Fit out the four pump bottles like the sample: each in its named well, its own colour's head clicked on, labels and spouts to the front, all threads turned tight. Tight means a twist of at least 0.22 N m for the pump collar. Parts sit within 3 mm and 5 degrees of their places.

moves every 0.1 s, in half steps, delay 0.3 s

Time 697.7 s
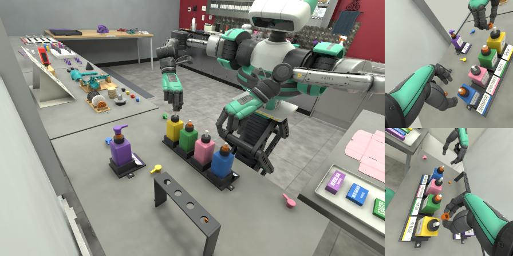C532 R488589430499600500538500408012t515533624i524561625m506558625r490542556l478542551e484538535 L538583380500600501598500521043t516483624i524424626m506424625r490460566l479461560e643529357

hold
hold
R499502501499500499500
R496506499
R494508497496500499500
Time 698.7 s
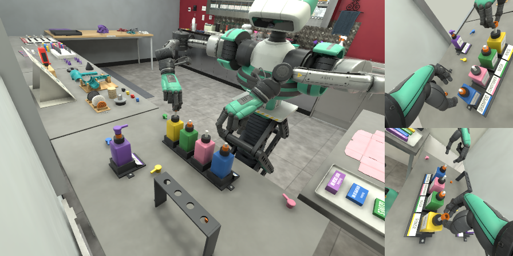C532 R487592433501600499539499408012t515533624i524561625m507558625r490543556l478542551e485539538 L538582380500600501598500521043t516483624i524424626m506424625r490460566l479461560e643529357

R500512500
R500512500
R500510500
R500510500
R500510500
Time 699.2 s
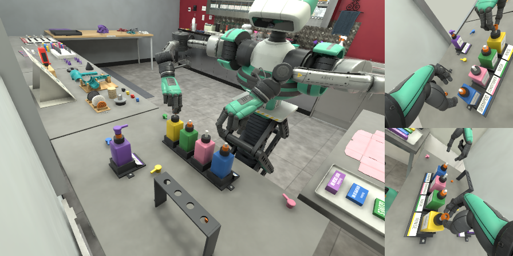C532 R488595433501600499539499408012t515533624i524561625m507558625r490543556l478542551e485540538 L538582380500600501598500521043t516483624i524424626m506424625r490460566l479461560e643529357

R500512500
R501512501
R501512501
hold
R500502500
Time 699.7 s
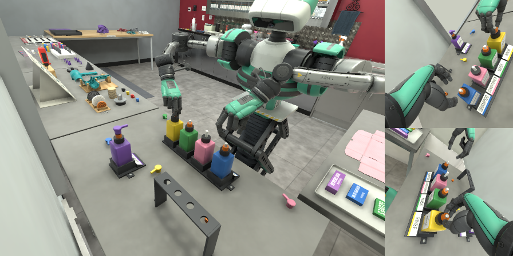C532 R487598433501600499539499408012t515533624i524561625m507558625r490543556l478542551e485541538 L538582380500600501598500521043t516483624i524424626m506424625r490460566l479461560e643529357

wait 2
Rt500507498i499496499m500496499
Rt500502500i500499500m500499500
Rt500499500i500501500m500501500
Rt500499500i500502500m500501500
R500494500t500498500i500502500m500502500
R500484500t500498500i500503500m500503500
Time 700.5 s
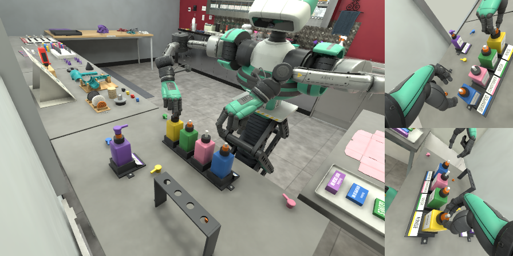C532 R488599433501600499539498408014t515531625i524562625m507558626r490543556l478542551e485541538 L538582380500600501598500521043t516483624i524424626m506424625r490460566l479461560e643529357

R500462497500506500500t500494500i500506500m500509500r500499502l500499502
R498446490500514500500t500489500i500512500m500514500r500496504l500499504
R494450475500538500500t500486500i500515500m500516500r500499505l500499503
R490468458501564499500i500510500r500499503l501499505e492480479
R490490447503580500500i500504500r500501504l501499504 Le499494501
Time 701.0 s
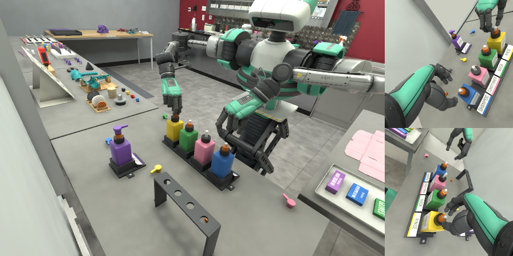C532 R487594433501600499536498407025t515527625i524568625m507566626r490543557l478541552e485540538 L538582380500600501598500521043t516483624i524424626m506424625r490460566l479461560e643529357

R488506442501586501500l501499504
R486520440501590501500r500500503l500500502
R485528437500594503500r500500502l500500501
R484536435500596503500
R484544435500596503500r500499501
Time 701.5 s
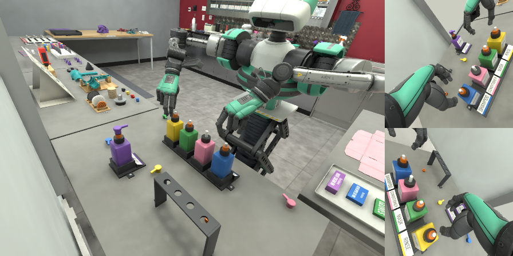C532 R484589420500600500474500404050t515514625i524579625m507579626r490541563l479539559e483536531 L538582380500600501598500521043t516483624i524424626m506424625r490460566l479461560e643528357

R487552435500596503500r500499501e506516354
R487558435500598503500e520522354
R487564435500598503500e538536352
R487572435500596503500e557550355
R488578442500584503500
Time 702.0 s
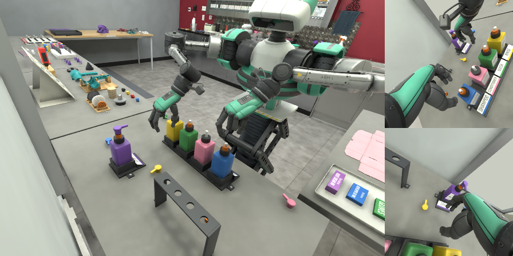C532 R480600403499600500409499458050t515514625i524579625m507579626r490540566l478539559e480538500 L538582380500600501598500521043t516483624i524424626m506424625r490460566l479461560e643528357

R492582454500572503500
R493580463500560503500
R497568477501540501500
R501550490500520500500
R501528499
